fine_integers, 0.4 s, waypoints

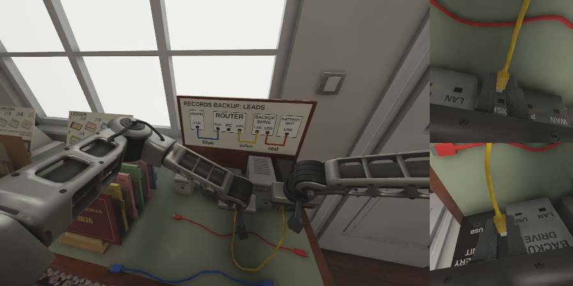R 485 -77 109, 36 6 -93, -16 99 0, 15. L 466 68 48, 41 6 -91, -15 99 0, 15. Base. Camera 126 30 520, 82 29 -50, 33 -94 0
48510,-7702,10891,-2228,27590,387,1489,46602,6793,4821,-2012,27058,421,1495,0,0,0

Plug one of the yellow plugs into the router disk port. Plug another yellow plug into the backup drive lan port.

48512,-7668,10925,-2180,27595,391,0,47354,7396,4825,-2041,27060,416,1,1,-2,0
